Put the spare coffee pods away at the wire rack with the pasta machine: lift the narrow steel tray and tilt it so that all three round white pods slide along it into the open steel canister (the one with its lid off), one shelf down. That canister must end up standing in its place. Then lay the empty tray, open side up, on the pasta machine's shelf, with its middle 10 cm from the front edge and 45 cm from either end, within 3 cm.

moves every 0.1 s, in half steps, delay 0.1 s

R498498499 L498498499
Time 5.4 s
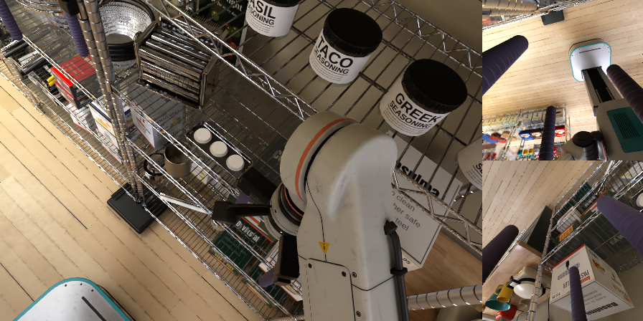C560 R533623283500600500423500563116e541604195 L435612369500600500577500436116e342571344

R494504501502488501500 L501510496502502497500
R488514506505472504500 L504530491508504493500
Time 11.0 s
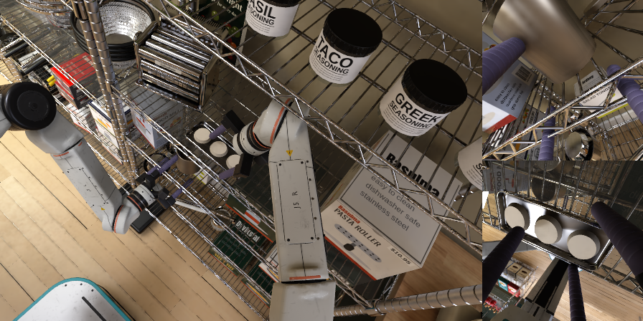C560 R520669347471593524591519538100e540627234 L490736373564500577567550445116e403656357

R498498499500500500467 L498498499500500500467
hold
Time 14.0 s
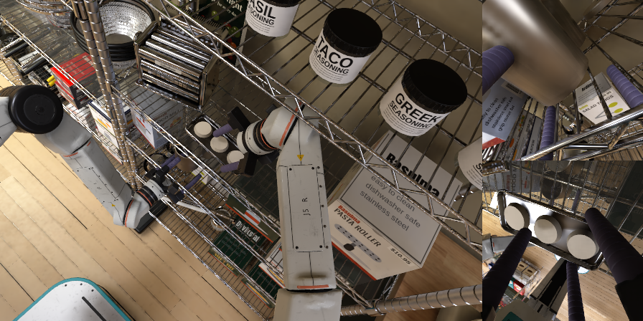C560 R520664347465589529589522539082e541628232 L497736378564499577567550445116e408654355

Le512492494
hold
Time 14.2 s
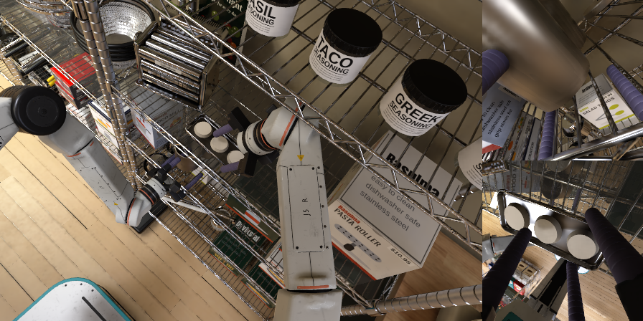C560 R520664347465589529589522539082e541628232 L498736379564500577567550445116e411653354

hold
L497498500500500500467
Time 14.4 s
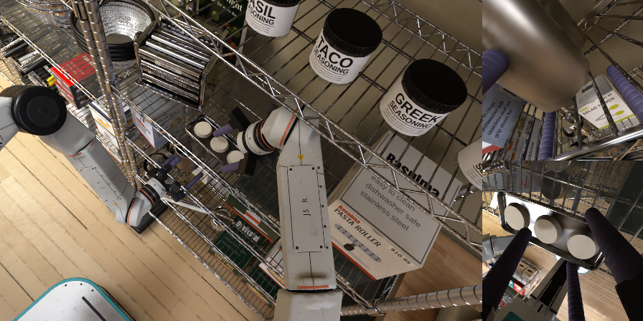C560 R520664347465589529589522539082e541628232 L498736379564500577567550445116e411652354

hold
L498498499
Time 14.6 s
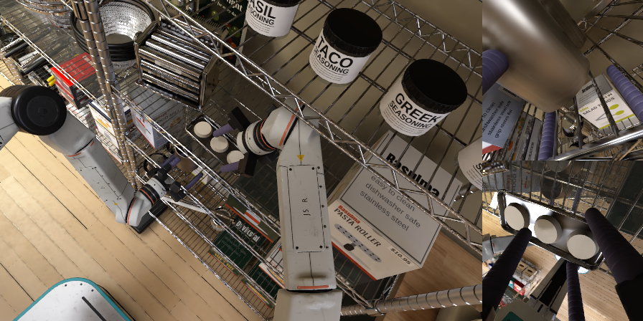C560 R520664347465589529589522539082e541628232 L498736379564500577567550445116e411652354

hold
hold
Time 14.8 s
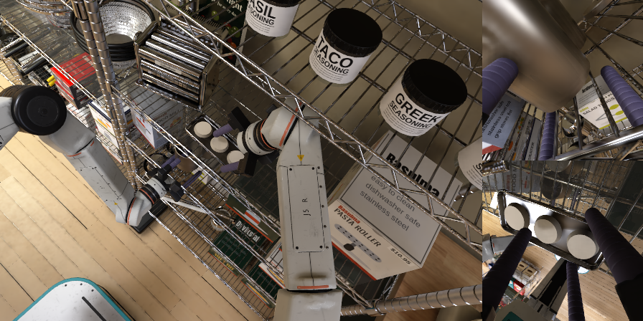C560 R520664347465589529589522539082e541628232 L498736379564500577567550445101e411652354

hold
hold
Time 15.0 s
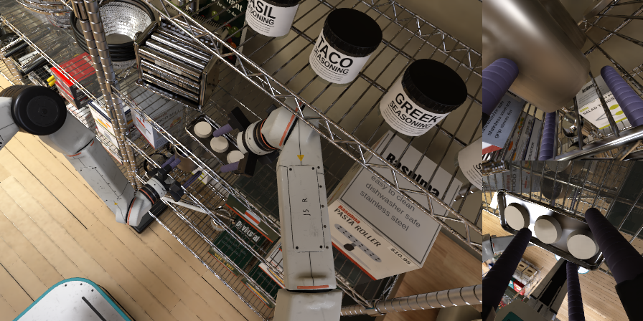C560 R520664347465589529589522539082e541628232 L498736379564500577567550445100e411652354

L497494498
L495488496
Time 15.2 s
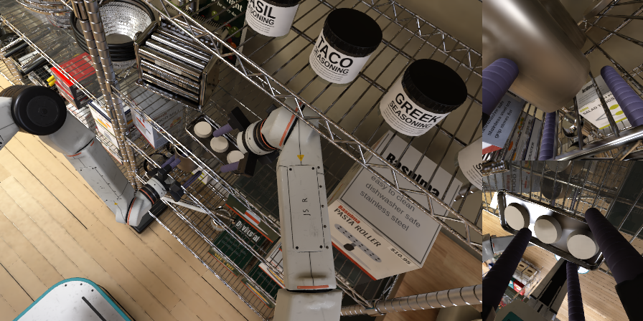C560 R520664347465589529589522539082e541628232 L498736379564500577567550445100e411652354

L490484490
L484484481
